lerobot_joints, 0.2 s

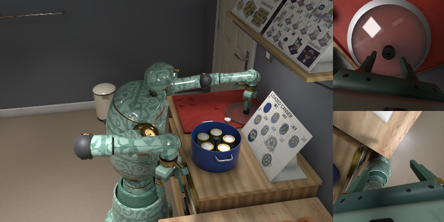R joints 66 137 -37 141 -86 102 -168, 229 -419 196, 0 0 -100, -48 -88 0, 110. L joints 95 36 -65 43 115 -125 -158, 650 413 69, -2 -1 -100, 43 90 -2, 62. Torso joints 228. Base. Camera 319 -1267 1100, -9 83 -54, 99 10 -1
{"right_j1.pos": 65.8, "right_j2.pos": 136.8, "right_j3.pos": -37.0, "right_j4.pos": 140.6, "right_j5.pos": -86.3, "right_j6.pos": 101.7, "right_j7.pos": -168.2, "right_grip.pos": 100, "left_j1.pos": 95.2, "left_j2.pos": 36.4, "left_j3.pos": -65.1, "left_j4.pos": 42.9, "left_j5.pos": 114.9, "left_j6.pos": -124.5, "left_j7.pos": -158.2, "left_grip.pos": 56, "t1.pos": 228.2, "forward.pos": 0.0, "left.pos": 0.0, "turn_left.pos": 0.0}

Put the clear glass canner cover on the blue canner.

{"right_j1.pos": 65.8, "right_j2.pos": 136.7, "right_j3.pos": -37.1, "right_j4.pos": 140.6, "right_j5.pos": -86.3, "right_j6.pos": 101.7, "right_j7.pos": -168.2, "right_grip.pos": 100, "left_j1.pos": 94.9, "left_j2.pos": 36.6, "left_j3.pos": -65.1, "left_j4.pos": 43.7, "left_j5.pos": 114.5, "left_j6.pos": -124.0, "left_j7.pos": -158.2, "left_grip.pos": 56, "t1.pos": 228.2, "forward.pos": 0.1, "left.pos": -0.1, "turn_left.pos": 0.0}
